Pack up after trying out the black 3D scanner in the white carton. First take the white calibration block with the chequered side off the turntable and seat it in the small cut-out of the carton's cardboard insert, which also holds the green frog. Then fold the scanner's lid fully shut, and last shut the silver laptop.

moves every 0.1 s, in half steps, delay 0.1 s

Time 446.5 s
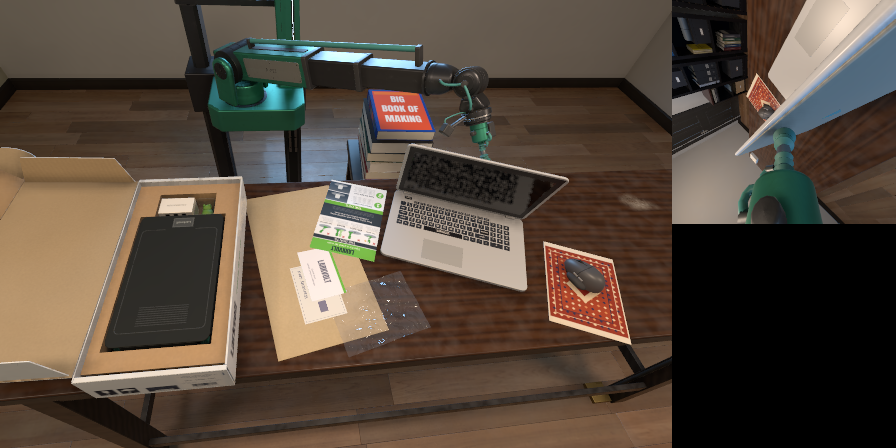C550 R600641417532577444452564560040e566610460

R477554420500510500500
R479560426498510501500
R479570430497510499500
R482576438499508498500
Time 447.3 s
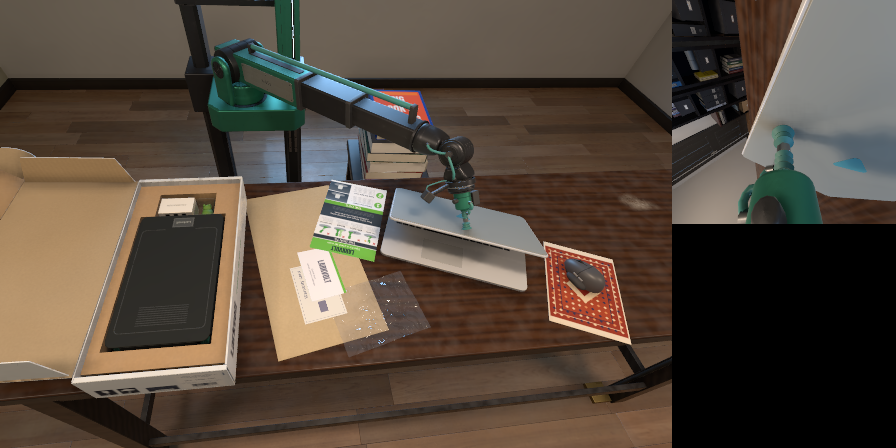C550 R592671388525576440460565565040e562635435

R495572477
R497556488
R497544492
R497530495
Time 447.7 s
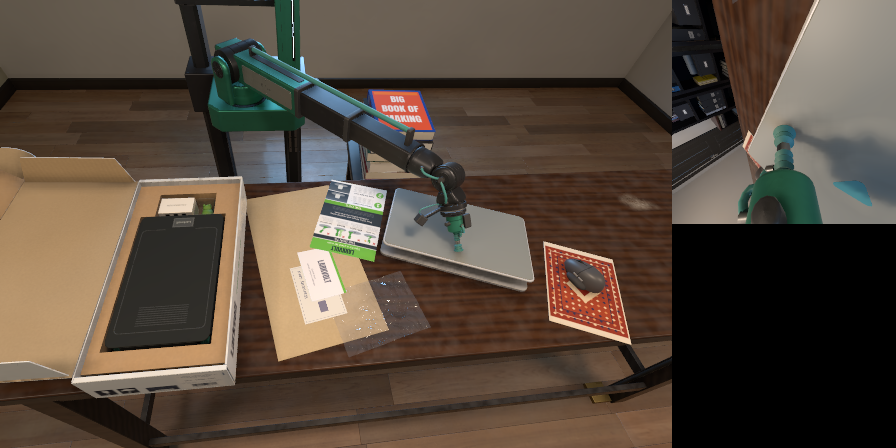C550 R591686383524575439461566565040e561649430

R498516497
R499510498
R500508500
R500508500
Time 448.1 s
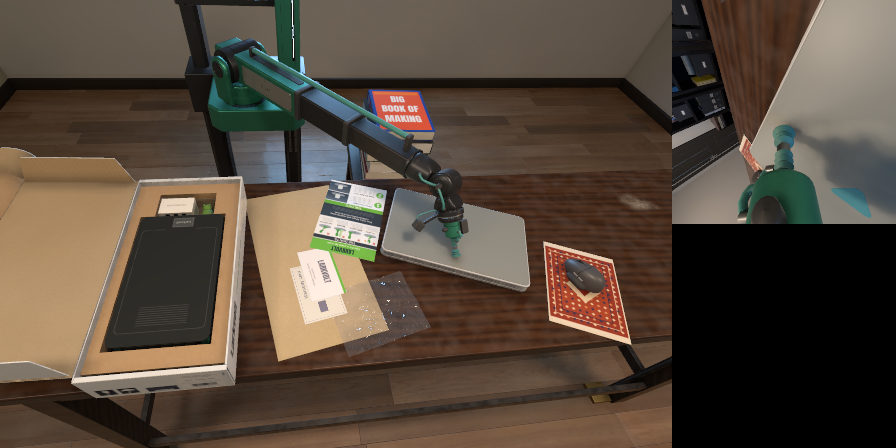C550 R591690383525575439461566565040e561653430

R500508500
R499506498
R499506498
hold
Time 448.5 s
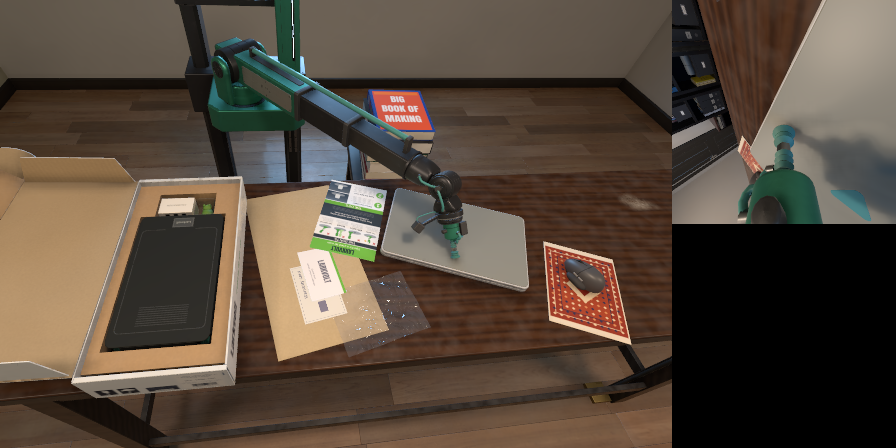C550 R591691383524575439461566565040e561655429

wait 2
R500502500
R500504500
R500508500
R500508500
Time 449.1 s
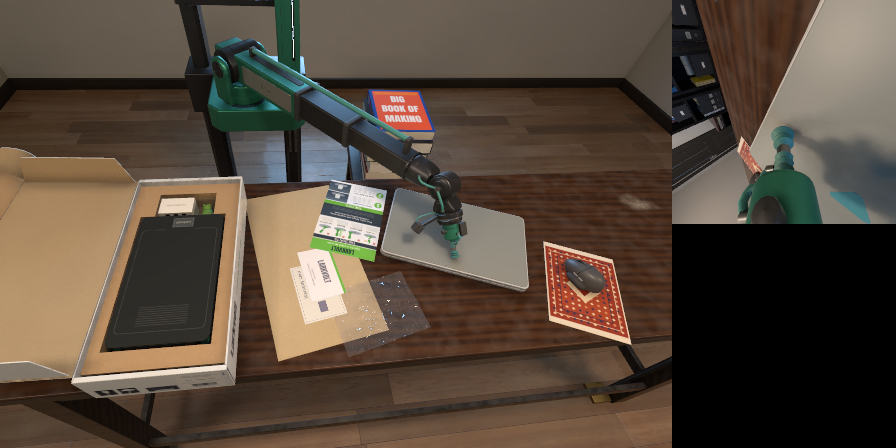C550 R591692383524575439461566565040e561655429

R500500500
hold
hold
hold
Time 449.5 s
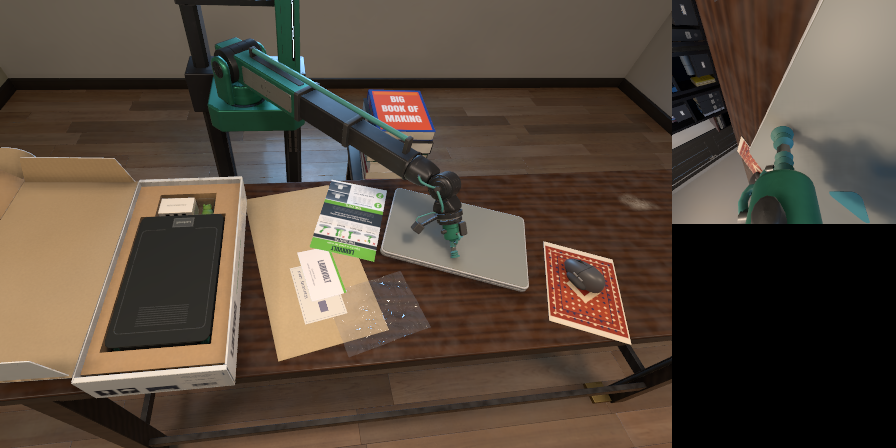C550 R591692383524575439461566565040e561655430

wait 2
R500486500
R500468500
R498450504
R496436512
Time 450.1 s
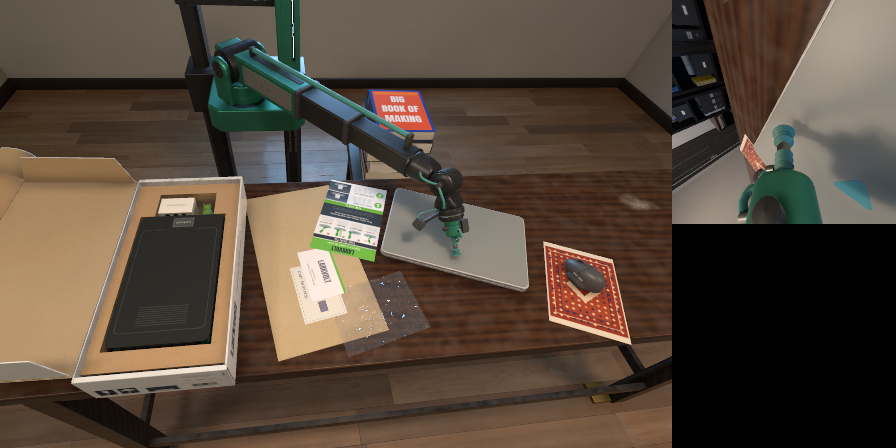C550 R590687383524575439461565565040e561653430

R492430522
R488428529
R488434529
R490438528
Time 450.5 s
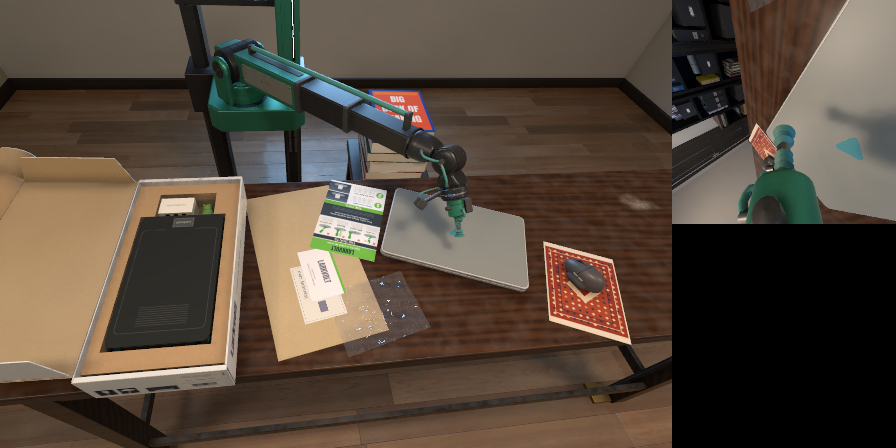C550 R588672388524575439461566565040e559640434

R491456520
R496472512
R499488506
hold
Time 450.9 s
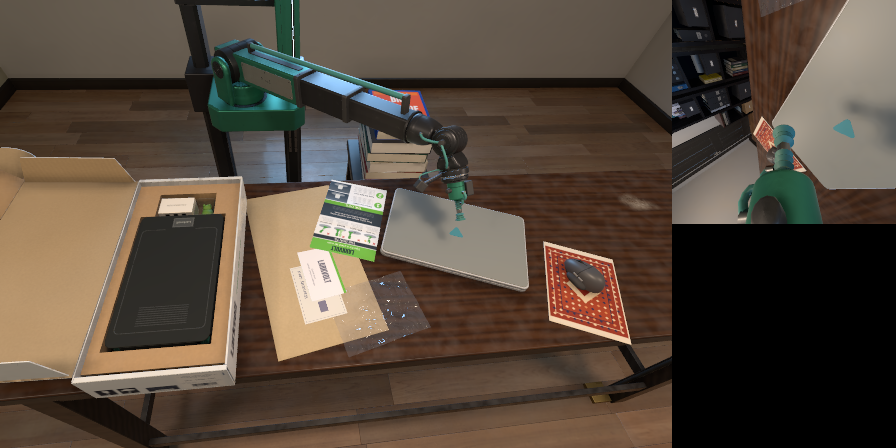C550 R587663392525575439461566565040e557631438

hold
hold
hold
hold
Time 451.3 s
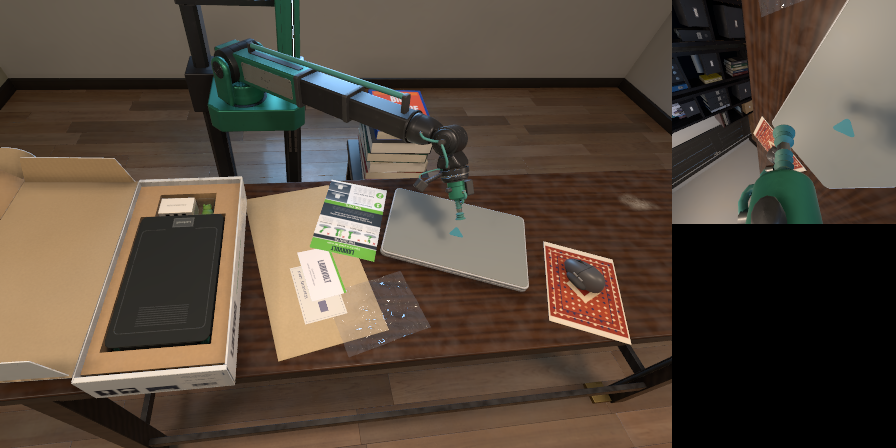C550 R587663392524575439461566565040e557630438

hold
hold
hold
hold
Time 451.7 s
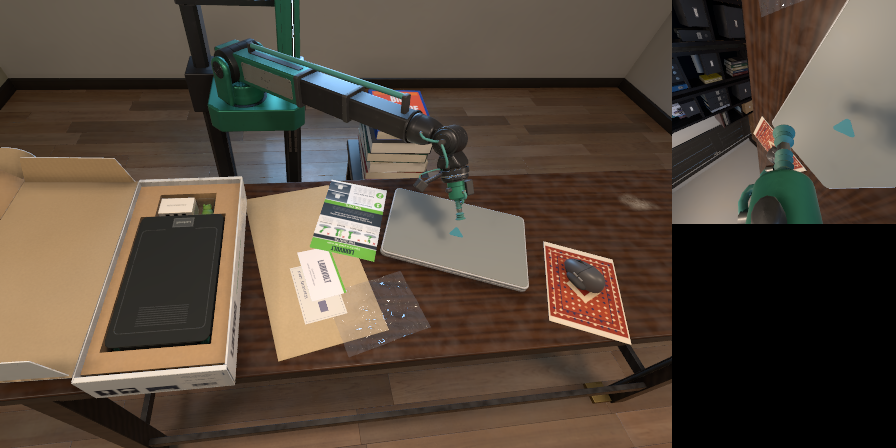C550 R587663392524575439461566565040e557630438

done
